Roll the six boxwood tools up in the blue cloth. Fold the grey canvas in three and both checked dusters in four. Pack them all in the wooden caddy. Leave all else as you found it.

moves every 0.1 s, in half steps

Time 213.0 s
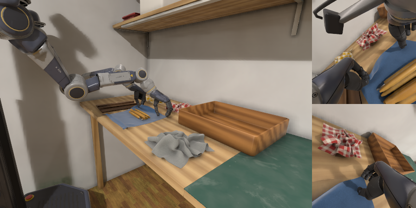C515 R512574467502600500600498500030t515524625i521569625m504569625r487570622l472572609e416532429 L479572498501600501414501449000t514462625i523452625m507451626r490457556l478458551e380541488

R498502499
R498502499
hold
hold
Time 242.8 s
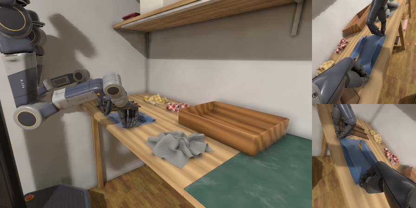C515 R469575428501600502527498596000t515541624i521551626m504550625r488547622l472549609e394550392 L434575469503600500400503503000t514456625i523451625m504453625r491460564l479461557e334550477

R499500502 L502500501r500500497l501499498
L504500500t503482493l500499498
R500500504 L504498500r499500497l500500498
R500500504 L505498498r499500497l500500498
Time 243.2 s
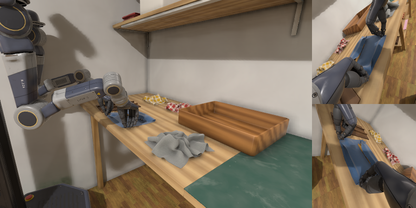C515 R469575429501600502527498596000t515541624i521551626m504550625r488547622l472549609e395550392 L435575469503600500400503503000t514455624i523451625m503454625r490460561l479460554e335550477

R500500504 L505500498t503482493l500499498
R500500504 L503500499r500499497l500499498
R500500504 L503500499
R500500504 L504500500l500499499
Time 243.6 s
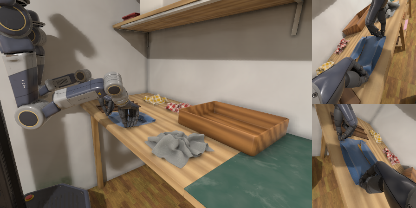C515 R470575430501600502527498596000t515541624i521551626m504550625r488547622l472549609e395550393 L436575469503600500400503503000t514455624i523451625m503454625r490459557l479459552e336550478

R500500504 L504498500r500499499l500499499
R500500504 L504498500
R500500504 L504500500r500499499
R500500504 L503500499r500499499
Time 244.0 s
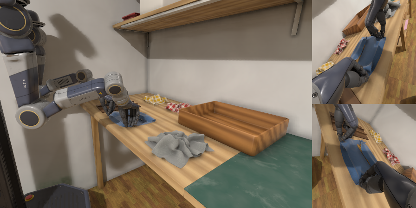C515 R470575431501600502527498596000t515541624i521551626m504550625r488547622l472549609e395550393 L438575469503600500400503503000t514455624i523451625m503454625r490458556l478458551e337550478

R500500504 L503498499
R498500504 L503500499
L503500499
hold
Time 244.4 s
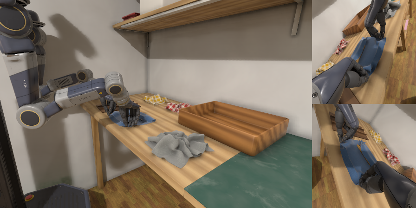C515 R470575432501600502527498596000t515541624i521551626m504550625r488547622l472549609e396550393 L439575469503600500400503503000t514455624i523451625m503454625r490458556l478458551e338550478

hold
R498496499500502500500 L497496501500498500500
R500492500500504500500 L499492502500496500500
R500488500498504499500 L501488503501496503500
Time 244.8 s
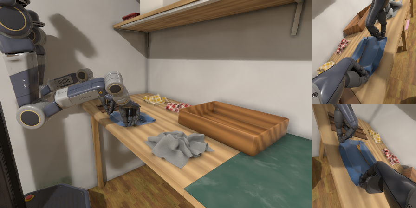C515 R470574432500600502529498596000t515541624i521551626m504550625r488547622l472549609e396550393 L439574469503600500400503502000t514454624i523451625m503454625r490458556l478458551e338550478

R500486500498506499500 L501486503501494503500
R500486500497506501500 L501486503499494502500r500499500
R500488500499504502500 L502488501499496502500
R500490500500504500500 L501490503501496503500
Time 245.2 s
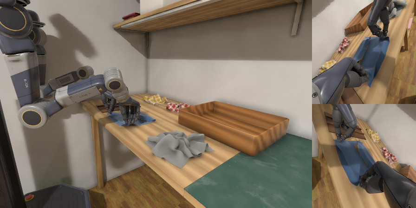C515 R471571432500600501533499594000t515542624i521551626m504549625r488547622l472549609e396550394 L439571470501600500400501498000t514454624i523451625m503454625r490457556l478458551e341550479

R500492500498504499500 L499492502t501496498i500502499m503498499
L498494499500498500500t502497498i500501499r500501503l501501503
Lr500502505l501502504
R498498499 Lt501495498i499503499m500502499r500501502l500501502
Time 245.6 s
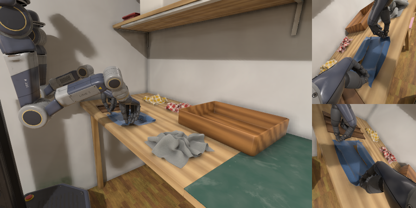C515 R471571432500600500534500594000t515542624i521551626m504549625r488547622l472549609e396550394 L439571470500600500400500496000t515456624i524449625m506450625r490458560l479460554e343551479

Lt500497499i499502499m500502499r500500501l500500501
Li499502500m500501500
L497500501500496500500t500504500i500496501m500495501r500501502l501500502
L497500501500490500500t500515500i502488501m500486501r500500502l500500503
L497502501500486500500t500522500i501481500m500482501
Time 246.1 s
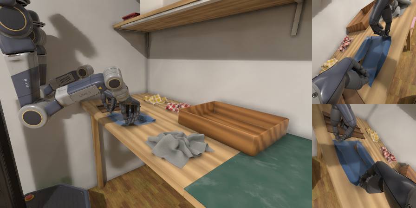C515 R471571432500600500534500594000t515542624i521551626m504549625r488547622l472549609e396550394 L439571470500600500400500494000t515457624i524447626m506448625r490459561l479460555e342551479

L496502500501484498500t500520500i500482500m500482500r500500502l500500502
L496502500501482498500i499488499l500500502
L496502500500482500500t500504500r499500502
L496504500500482500500i499499499r499500502
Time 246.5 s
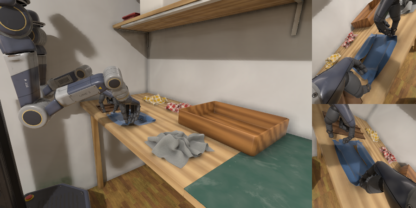C515 R471571432500600500534500594000t515542624i521551626m504549625r488547622l472549609e396550394 L439571470501600500402501480036t515479624i524428625m506428626r490459563l478460558e342551480

L498504499500484500500l500501501
L498504499500484500500
L498504499501484498500r500501501
L496506498500486500500
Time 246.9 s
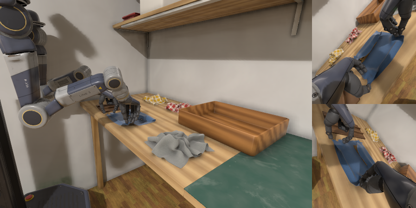C515 R471571432500600500534500594000t515542624i521551626m504549625r488547622l472549609e396550394 L439572470501600501405501467036t515479624i523428625m506427626r490459565l478460559e342551480

L496508498500488500500
L498508499500494500500r500500501
L498506499
L498504499
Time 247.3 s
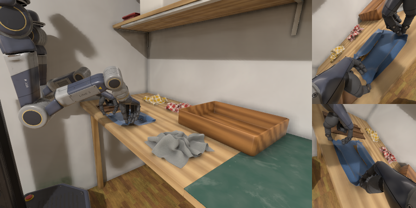C515 R471571432500600500534500594000t515542624i521551626m504549625r488547622l472549609e396550394 L438574470501600501407501462036t515479624i523428625m506427626r490460566l478461559e342551480

L497504501
L497504501
L498504499
hold
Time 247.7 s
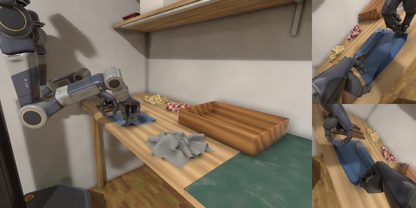C515 R471571432500600500534500594000t515542624i521551626m504549625r488547622l472549609e396550394 L438575470501600501407501462036t515479624i523428625m506428626r490459566l478461559e342550480

L498500499
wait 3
Lt500496500i500503500m500505499
L500500500t500495500i500504500m500505500
Lm500505500
L502500501t500496500i500504500m500504500
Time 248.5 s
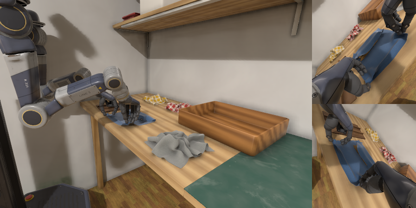C515 R471571432500600500534500594000t515542624i521551626m504549625r488547622l472549609e396550394 L439575470501600500407501463030t515476624i523431625m506432625r490459566l478461559e342550480

Lt500496500i500504500m500505500
L501500503m500505500
L501500503t500496500i500504500m500505500
L502500501t499495500i500504500m500505500
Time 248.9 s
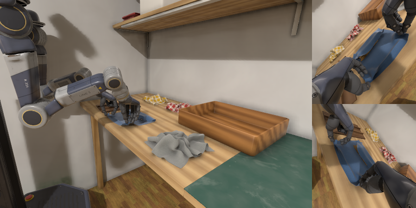C515 R471571432500600500534500594000t515542624i521551626m504549625r488547622l472549609e396550394 L439575471501600500407501463021t516472624i523435625m506438625r490459566l478461559e343551480

L502500501m500505500
L502500501t500495500i500504500m500505500
L502500501t500495500i500504500m500505500
L502500501t500494500i500504500m500505500
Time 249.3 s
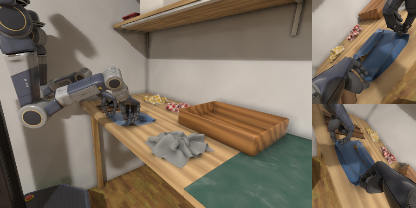C515 R471571432500600500534500594000t515542624i521551626m504549625r488547622l472549609e396550394 L440575471501600500407501463011t515468625i523440625m506443626r490459566l478461559e343551480

Lt500494500i500504501m500505500
L502500501t500494499i500504500m500506499
Lt500494500i500505500m500506500
Lt500494500i500507500m500505500
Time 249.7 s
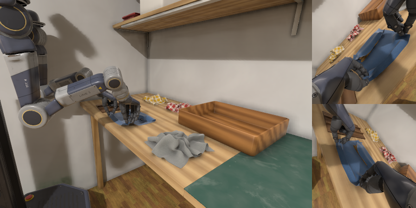C515 R471571432500600500534500594000t515542624i521551626m504549625r488547622l472549609e396550394 L440575471501600500407501463001t515463625i524444626m506449625r490459566l478461559e344551480

Lm500504500
Lt500496499i500507499
Lt500491497i499504498m500505497l501500500
Lt501484494i498507497m499508495r500500498l501500498
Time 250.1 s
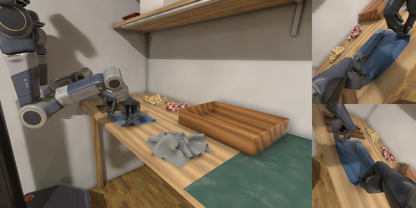C515 R471571432500600500534500594000t515542624i521551626m504549625r488547622l472549609e396550394 L441575471501600501407501462000t515463626i525449626m506450627r490459566l478461559e344551480

Lt502477492i497508497m499511494r500500497
L497502501t502475491i497508496l501500497
Lr500500497
Lr500500497l501499498
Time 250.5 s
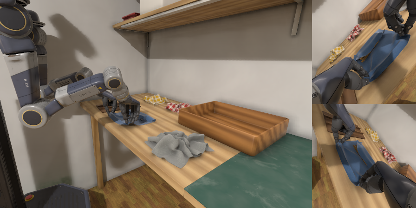C515 R471571432500600500534500594000t515542624i521551626m504549625r488547622l472549609e396550394 L441575471501600500407501463000t515463626i524449626m509451626r490460563l479460557e344551480

Ll500500498
Lr500500497l500500498
Ll500500498
Lr500499497l500499498
Lr500499497l500499498
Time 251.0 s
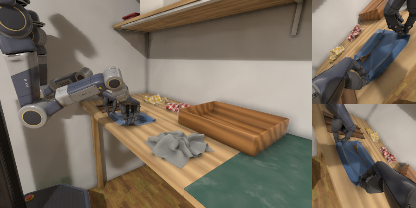C515 R471571432500600500534500594000t515542624i521551626m504549625r488547622l472549609e396550394 L441575471501600500407501462000t515463626i523449625m508451626r490460559l478460553e344551480

Ll500499498
Lr500499498
Ll500499499
Lr500498499
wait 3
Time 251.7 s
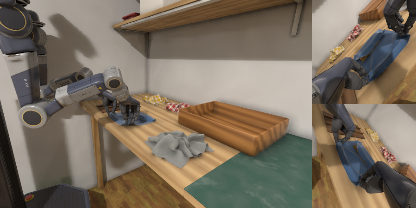C515 R471571432500600500534500594000t515542624i521551626m504549625r488547622l472549609e396550394 L441575471501600500407501462000t515463626i523449625m508451626r490457556l478458551e344551480

R499496502500502500500 L499496502
R504492502500504500500 L501488503
R505488503500506500500e504496515 L505480504
R505486503500506500500 L505476504
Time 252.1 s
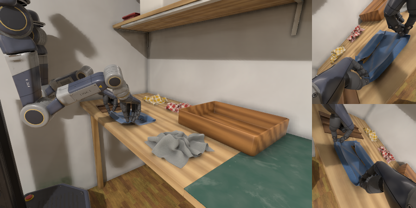C515 R472569432500600500537500593000t515542624i521551626m504549625r488547622l472549609e397550396 L441572472501600501407501463000t515463626i523449625m508451626r490457556l478458551e345550480

R505486504500506500500 L505476507499500502500
R507486503500508500500 L505478507
R509482504500508500500 L509478509
R510480507498506499500 L511478510499500502500
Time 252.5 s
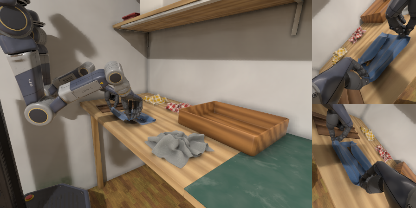C515 R474566433500600500542500591000t515542624i521551626m504549625r488547622l472549609e399549399 L443567474500600500407500463000t515463626i523449625m508451626r490457556l478458551e350550481

R515478510497506501500 L513480511498500504500
R519476511496508503500 L514480511498500504500
R521474512495508502500 L516482512498500504500
R520476514495506502500 L517484515497500505500
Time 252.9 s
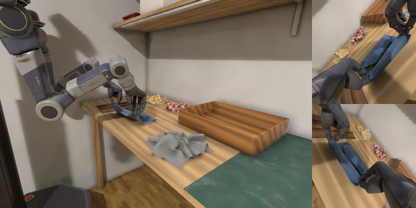C515 R478561436498600497547504588000t515542624i521551626m504549625r488547622l472549609e404547405 L447563476496600499407496463000t515463626i523449625m508451626r490457556l478458551e356549482

R520480514495506502500 L517486515497500505500
R520486514495506502500 L516488512497500505500
R520490514495506502500 L516490512498500504500
R523492513496506503500 L517494515498500504500
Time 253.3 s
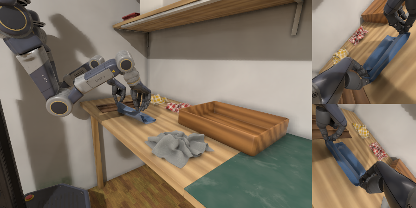C515 R483558439496600493551508586000t515542624i521551626m504549625r488547622l472549609e409544411 L451561479493600497408492463000t515463626i523449625m508451626r490457556l478458551e363548483

R522494515496506503500 L519496516498500504500
R521496517495506502500 L519496516497500505500
R522496515495504502500 L517496515497500505500
R522496515495504502500 L518498513497500505500
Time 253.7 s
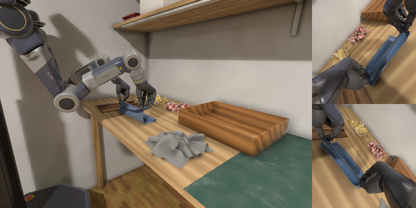C515 R488557442493599489554513584000t515542624i521551626m504549625r488547622l472549609e414541415 L455561483488599495408487463000t515463626i523449625m508451626r490457556l478458551e369546485

R522496515495504502500 L518498513498500504500
R520496514495504502500 L515498514498500504500
R519500516 L515500514497500505500
R521504517497504501500 L518504513499500506500
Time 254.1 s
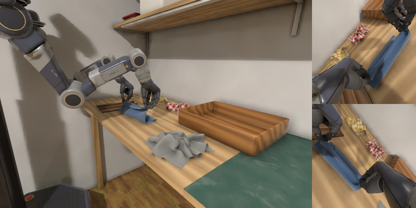C515 R493557446491599486555516582000t515542624i521551626m504549625r488547622l472549609e419538418 L459561486484599493409483463000t515463626i523449625m508451626r490457556l478458551e374544486

R522510515496504503500 L516508512500500504500
R522512515496502503500 L516510512498500504500
R519514516495502502500 L514512511498500504500
R515514514495502502500 L513512511498500504500
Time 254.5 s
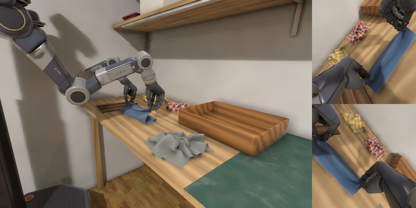C515 R498560449488598483557521580000t515541624i521551626m504549625r488547622l472549609e423535420 L463564488481598492409479463000t515463626i523449625m508451626r490457556l478458551e378542488

R513510511497502501500 L511510510
R510508507 L508506506499500502500
R505504504
R499500502500500500500 L498500499
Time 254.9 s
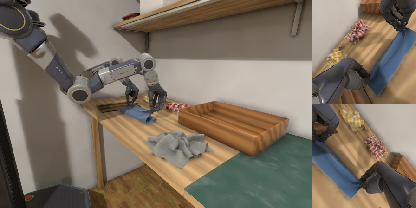C515 R500562450487598482557522579000t515541624i521551626m504549625r488547622l472549609e424533421 L465565490479597492410478464000t515463626i523449625m508451626r490457556l478458551e380541488

L498500499
R498498499
hold
hold
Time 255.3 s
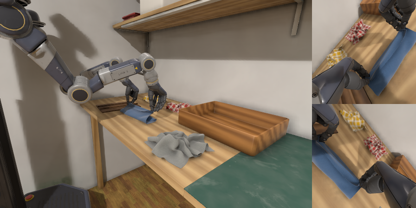C515 R500562450487598482557522579000t515541624i521551626m504549625r488547622l472549609e424533421 L465565490479597492410478464000t515463626i523449625m508451626r490457556l478458551e380541488

hold
hold
hold
hold
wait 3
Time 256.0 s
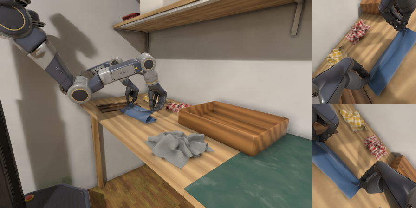C515 R500562450487598482557522579000t515541624i521551626m504549625r488547622l472549609e424533421 L465565490479597492410478464000t515463626i523449625m508451626r490457556l478458551e380541488

hold
hold
hold
hold
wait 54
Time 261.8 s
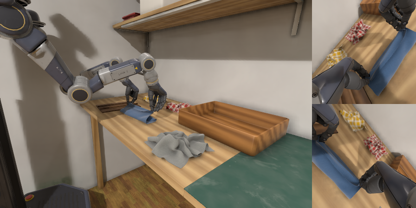C515 R500562450487598482557522579000t515541624i521551626m504549625r488547622l472549609e424533421 L465565490479597492410478464000t515463626i523449625m508451626r490457556l478458551e380541488

hold
R500498500 L501496503
R502496501 L503494504
R504494502 L505494504
R503494504499500502500 L506494505499500502500
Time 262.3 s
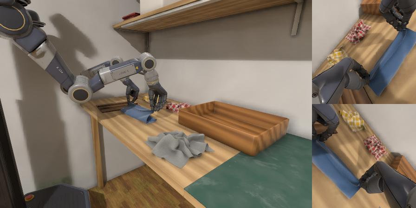C515 R501562451487598482557522579000t515541624i521551626m504549625r488547622l472549609e425533422 L466564490479597492410478464000t515463626i523449625m508451626r490457556l478458551e381540488

R503496504 L507492508
R504496502 L507492508
R504494502 L505492507
R503492504498500499500 L506492505
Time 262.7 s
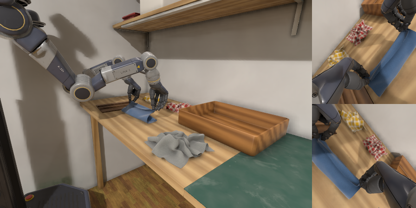C515 R502561451486597482557523579000t514541624i521551626m504550625r488547622l472549609e427532422 L467563492478597491410477464000t515463626i523449626m508451626r490457556l478458551e383539489

R503494504e505490512 L506492505
R504496502 L506494505499500502500
R503496504 L505494504
R502496501 L503494504
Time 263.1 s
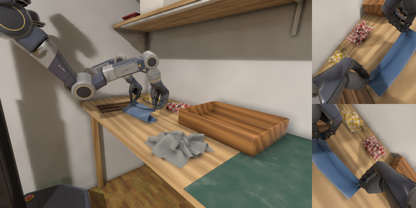C515 R503560452486597481557524579000t514542624i521550626m504550625r488547622l472549609e427530424 L469562493477597491410476464000t515463626i523449625m508450626r490457556l478458551e386537490

hold
hold
hold
hold
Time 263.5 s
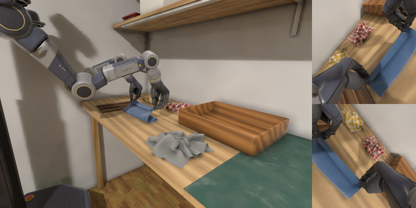C515 R503560452486597481557524579000t515543624i521547625m504550625r488547622l472549609e427530424 L469562493477597491410476464000t515463626i523449625m508450627r490457556l478458551e386537490

hold
hold
hold
hold
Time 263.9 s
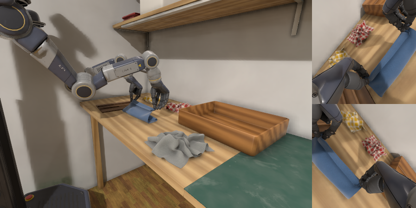C515 R503560452486597481557524579000t514543624i521549625m504550625r488547622l472549609e427530424 L469562493478597491410476464000t515463626i523449625m508450627r490457556l478458551e386537490

hold
hold
hold
hold
hold
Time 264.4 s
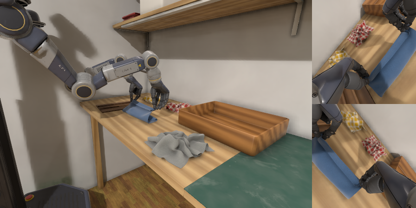C515 R503560452486597481557524579000t514543624i521549625m504550625r488547622l472549609e427530424 L469562493478597491410476464000t515463626i523449625m508450627r490457556l478458551e386537490

hold
R500496500 L500498500
R501494503499500502500 L501496503
R503492504 L503492504
R504492502 L503490504
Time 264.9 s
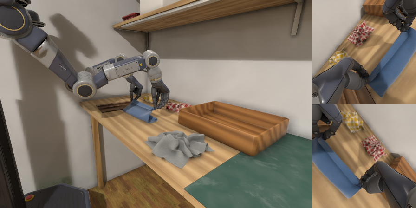C515 R503559453485597480556525579000t514543624i521549625m504550625r488547622l472549609e428529424 L470561494478597491410476464000t515463626i523449625m508450627r490457556l478458551e386537490

R504492502 L503492504
R503492504 L503492504499500502500
R505492504498500499500 L503492504
R505492503 L505492504
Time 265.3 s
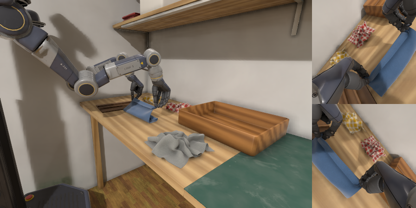C515 R504558454486597480557525579000t514543624i521549625m504550625r488547622l472549609e430528425 L471559494477597490410475464000t515463626i523449625m508450627r490457556l478458551e388535491

R505494504 L505494504
R505494504499500502500 L505496504499500502500
R505498504 L505500504
R505504504 L505502504
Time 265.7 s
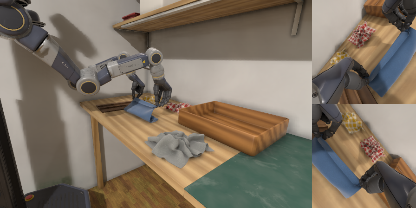C515 R506557455485597479556526578000t514543624i521549625m504550625r488547622l472549609e432526426 L472559496476596490411474464000t515463626i523449625m508450627r490457556l478458551e390534491

R506506505497500501500 L506506505499500502500
R506508505 L506508505
R506510505497500501500 L506510505499500502500
R506512505497500501500 L506512505498500504500
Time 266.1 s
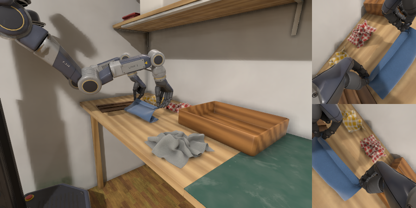C515 R508559456484596478556528578000t514543624i521549625m504550625r488547622l472549609e433524426 L474560497474596490411472464000t515463626i523449625m508450627r490457556l478458551e391533492

R506512505497500501500 L506510505
R506512505497500501500 L505508504499500502500
R505508504 L503508504
R503506504 L501506503499500502500
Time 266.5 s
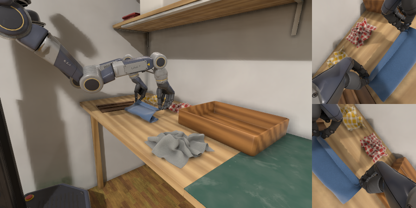C515 R510562457483595475556530577000t514543624i521549625m504550625r488547622l472549609e435523426 L476563498472595488412470464000t515463626i523449625m508450627r490457556l478458551e393531492

R500502500499500502500 L500502500
hold
R498498499 L498498499
hold
